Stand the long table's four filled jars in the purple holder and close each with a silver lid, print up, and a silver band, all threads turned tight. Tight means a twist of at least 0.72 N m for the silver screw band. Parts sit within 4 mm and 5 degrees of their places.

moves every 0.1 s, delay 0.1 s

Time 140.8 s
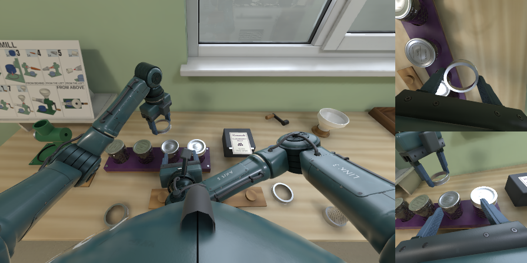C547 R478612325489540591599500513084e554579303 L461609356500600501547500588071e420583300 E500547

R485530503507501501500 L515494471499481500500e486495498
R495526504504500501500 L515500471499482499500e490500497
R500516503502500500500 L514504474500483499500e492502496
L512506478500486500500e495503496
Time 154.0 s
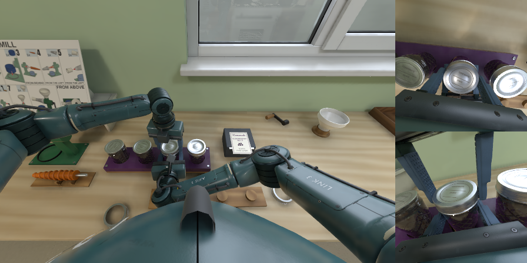C547 R469629342494529595600499506064e542585298 L470621338499600500599501486071e403560304 E500547

hold
L500499500
hold
hold
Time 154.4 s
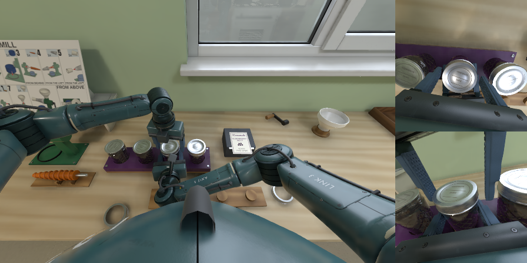C547 R469629342490529595599499511064e544585299 L470620338500600500598500483084e403560304 E500547

hold
hold
hold
L500501500
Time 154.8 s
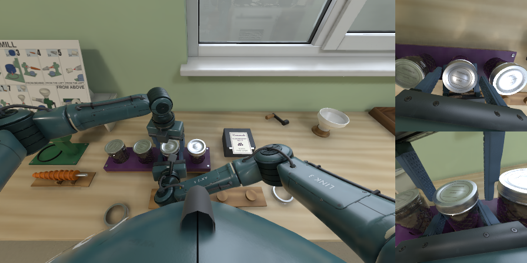C547 R469629342490530595599500511064e544585299 L470620338500600500598500482084e403560304 E500547

hold
L500501501
hold
hold
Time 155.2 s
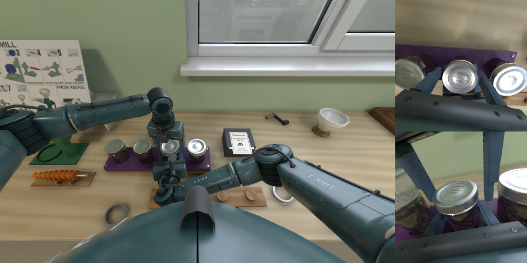C547 R469629342490530595599500510064e544585299 L470620338500600500598500482084e403560304 E500547

hold
R500500501500500500518
hold
hold
hold
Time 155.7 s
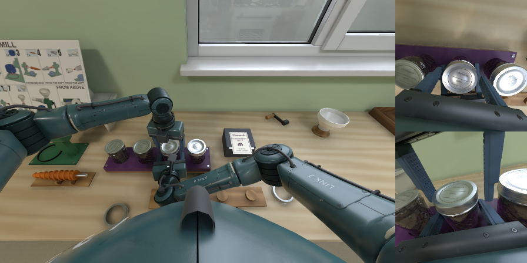C547 R469629342490530595599500510079e544585299 L470621338500600500598500482084e403560304 E500547

hold
hold
R500499496 L499495500
R501497490 L499486500
